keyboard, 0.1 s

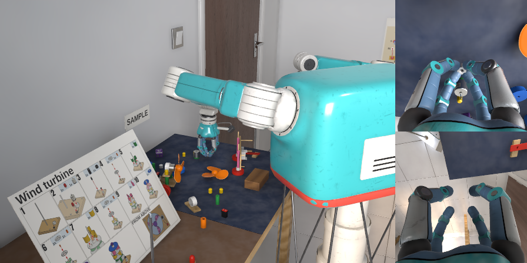R 374 528 1431, 0 100 -1, -17 1 99, 37, tips 0 -25 123, 25 0 123, 0 25 123, -25 0 123. L 33 663 1441, -1 100 0, 52 1 -85, 9, tips 0 13 122, 11 0 123, 0 -10 123, -11 0 123. Base. Camera 689, 0 37 93, 100 1 0

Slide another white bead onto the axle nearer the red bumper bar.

L> d4 r18 q1 x9
